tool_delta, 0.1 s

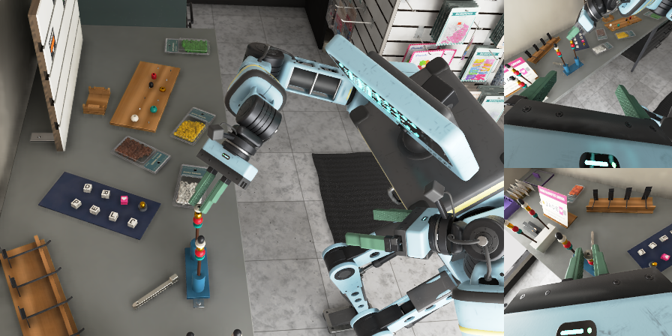R -12 842 694, -50 61 -62, -77 1 63, 18. L 293 760 601, -76 50 43, 61 30 74, 110. Base. Camera 1832, 8 72 69, 99 -11 0

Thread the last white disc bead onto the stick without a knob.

R495500504500500500494 L500500500 B500500500
